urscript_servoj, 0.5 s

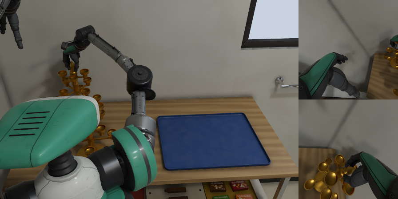R joints 125 37 -98 55 102 -70 -1, 697 -253 298, 0 -1 -100, 94 34 -1, 20, tips 15 32 124, 24 68 125, 6 66 125, -10 40 61, -21 39 55. L joints 156 -3 -81 41 83 -113 54, 478 -4 586, 11 3 -99, -95 -28 -12, 96, tips 15 12 123, 21 -106 124, 4 -106 125, -13 -107 122, -28 -104 102. Torso joints 188. Base. Camera -484 89 967, 68 -44 -58, -54 -84 1
servoj([2.1797, 0.6437, -1.7048, 0.9626, 1.7834, -1.2132, -0.0230]) # right
rq_move(202) # right
set_thumb([0.015, 0.032, 0.124]) # right
set_index([0.024, 0.068, 0.125]) # right
set_middle([0.006, 0.066, 0.125]) # right
set_ring([-0.010, 0.040, 0.061]) # right
set_little([-0.021, 0.039, 0.055]) # right
servoj([2.7246, -0.0476, -1.4127, 0.7176, 1.4527, -1.9667, 0.9490]) # left
rq_move(0) # left
set_thumb([0.015, 0.012, 0.123]) # left
set_index([0.021, -0.106, 0.124]) # left
set_middle([0.004, -0.106, 0.125]) # left
set_ring([-0.013, -0.107, 0.122]) # left
set_little([-0.028, -0.104, 0.102]) # left
set_torso([0.188])
set_base([0.000, 0.000, 0.0000])

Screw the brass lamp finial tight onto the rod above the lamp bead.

servoj([2.3025, 0.4443, -1.9556, 0.9904, 1.4413, -1.4642, 1.1514]) # right
rq_move(241) # right
set_thumb([0.017, 0.047, 0.119]) # right
set_index([0.023, 0.061, 0.124]) # right
set_middle([0.006, 0.059, 0.122]) # right
set_ring([-0.010, 0.041, 0.057]) # right
set_little([-0.021, 0.041, 0.051]) # right
servoj([2.7271, -0.0517, -1.4129, 0.7096, 1.4520, -1.9670, 0.9448]) # left
set_base([0.000, 0.000, 0.0001])
